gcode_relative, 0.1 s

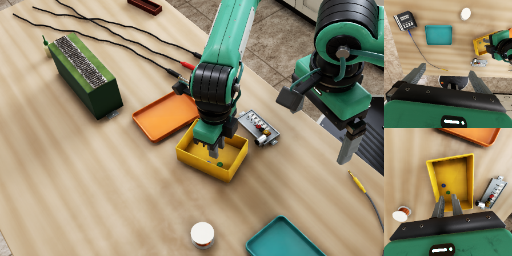R 745 29 66, 0 1 -100, -84 -55 0, 19. L 667 234 308, 0 0 -100, 0 -100 0, 110. Camera 1021 541 886, -25 -57 -79, -88 47 -7

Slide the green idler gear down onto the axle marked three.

T1 G91 G1 X-0.2 Y0.2 Z-13.5
